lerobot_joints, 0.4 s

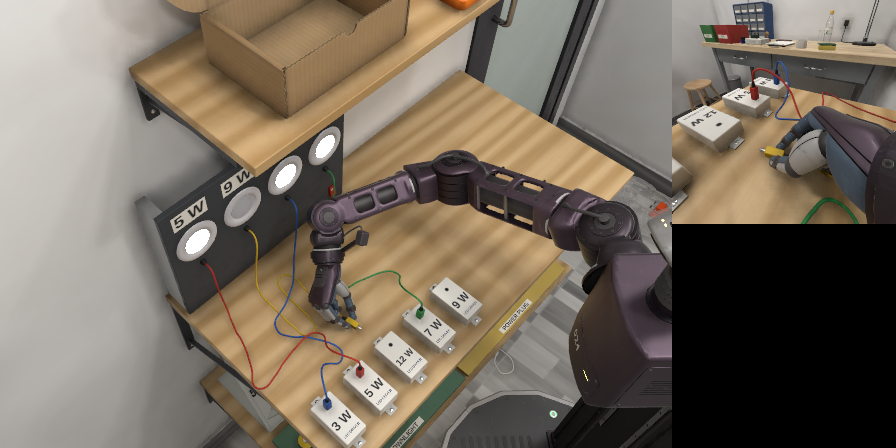R joints 64 47 -68 72 124 -73 -27, 491 -149 12, -52 38 -77, 59 81 0, 2, tips 13 27 105, 13 48 106, 5 37 56, -8 34 50, -18 33 46. Torso joints 599. Base. Camera 531 448 1132, -2 -59 -81, -100 2 1
{"j1.pos": 63.6, "j2.pos": 47.3, "j3.pos": -68.1, "j4.pos": 72.3, "j5.pos": 124.0, "j6.pos": -73.5, "j7.pos": -27.2, "grip.pos": 3, "thumb_x.pos": 13.0, "thumb_y.pos": 27.2, "thumb_z.pos": 104.5, "index_x.pos": 13.4, "index_y.pos": 47.7, "index_z.pos": 105.7, "middle_x.pos": 5.1, "middle_y.pos": 36.8, "middle_z.pos": 56.5, "ring_x.pos": -7.9, "ring_y.pos": 33.6, "ring_z.pos": 50.3, "little_x.pos": -17.8, "little_y.pos": 32.7, "little_z.pos": 45.8, "t1.pos": 598.9, "forward.pos": 0.0, "left.pos": 0.0, "turn_left.pos": 0.0}

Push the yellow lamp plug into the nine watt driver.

{"j1.pos": 67.2, "j2.pos": 53.0, "j3.pos": -65.0, "j4.pos": 83.9, "j5.pos": 123.6, "j6.pos": -73.4, "j7.pos": -31.0, "grip.pos": 0, "thumb_x.pos": 14.0, "thumb_y.pos": 37.3, "thumb_z.pos": 101.5, "index_x.pos": 15.4, "index_y.pos": 38.2, "index_z.pos": 102.2, "middle_x.pos": 5.1, "middle_y.pos": 36.8, "middle_z.pos": 53.8, "ring_x.pos": -7.9, "ring_y.pos": 34.6, "ring_z.pos": 48.6, "little_x.pos": -17.5, "little_y.pos": 33.2, "little_z.pos": 44.3, "t1.pos": 599.3, "forward.pos": 0.1, "left.pos": 0.1, "turn_left.pos": 0.0}
